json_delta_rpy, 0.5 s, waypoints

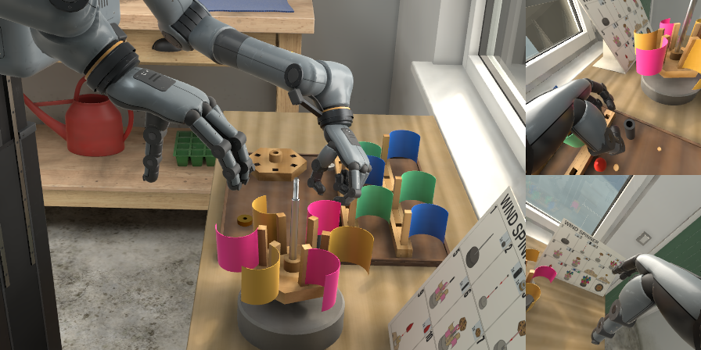R 466 -295 379, 22 1 -98, 97 6 22, 96, tips 17 -13 122, 29 106 123, 6 107 125, -18 107 121. L 501 178 99, -22 -36 -91, -92 39 7, 16, tips 18 -24 107, 26 -69 109, 6 -44 74, -13 -40 66. Base. Camera 828 -1047 812, -31 83 -47, 93 36 2

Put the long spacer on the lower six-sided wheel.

{"right": {"position": {"x": -0.2, "y": 0.2, "z": -0.1}, "thumb": {"thumb_x": 0.0, "thumb_y": 0.1, "thumb_z": 0.0}, "index": {"index_x": 0.0, "index_y": -0.1, "index_z": 0.0}, "middle": {"middle_x": 0.0, "middle_y": -0.1, "middle_z": 0.0}, "ring": {"ring_x": 0.0, "ring_y": -0.1, "ring_z": 0.0}}, "left": {"position": {"x": -11.4, "y": -15.0, "z": -17.9}, "rotation": {"roll": 1.0, "pitch": -0.6, "yaw": 1.3}, "grip": 0.20, "thumb": {"thumb_x": -0.3, "thumb_y": 1.9, "thumb_z": 0.7}, "index": {"index_x": 0.2, "index_y": -1.7, "index_z": 0.7}, "middle": {"middle_x": 0.0, "middle_y": -0.1, "middle_z": 0.8}, "ring": {"ring_x": 0.0, "ring_y": -0.1, "ring_z": 0.8}}, "base": {"forward": -0.1, "left": 0.1, "turn_left": 0.0}}
